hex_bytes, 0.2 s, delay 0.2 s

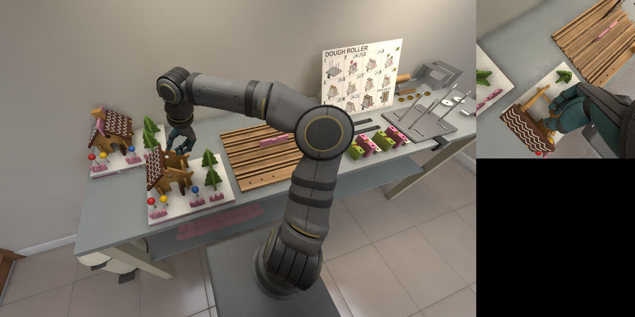R -195 436 380, -67 71 -22, 65 70 28, 16, tips 12 25 105, 18 53 105, 3 53 105. Base. Head -18 52. Camera 1468, 0 79 62, 100 0 0

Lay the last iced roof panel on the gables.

81198E6D574675E680CD5800800800800800800800800800800800800800800
